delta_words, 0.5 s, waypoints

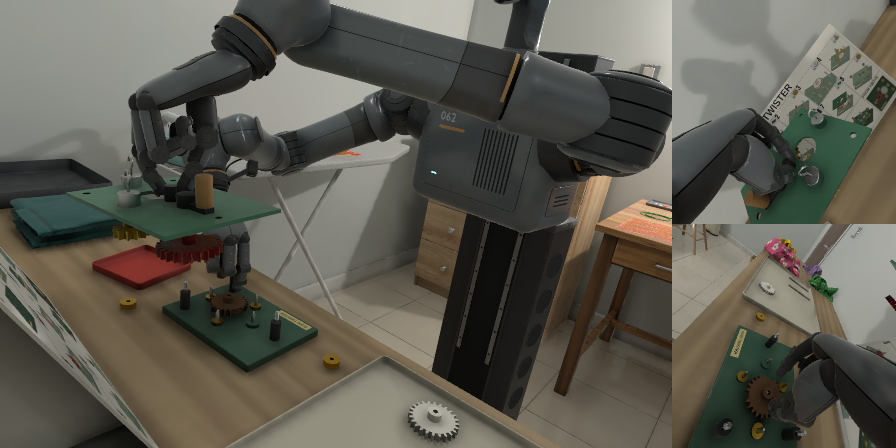R -131 350 710, 0 100 0, 51 0 -86, 18, tips 16 23 124, 26 70 125, 6 44 75, -13 40 66. L -148 138 476, 3 100 -10, 90 2 43, 0, tips 16 -36 123, 24 -58 124, 6 -45 64, -14 -43 57. Camera 426, 4 32 95, 99 -13 0

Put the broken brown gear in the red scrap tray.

R right 1 down 12 away 1 ccw 1 close 3t500503499i500497499m500500499r500500500 L up 2 away 1 tipaway 0t504483494i499517492m500500500r500500500
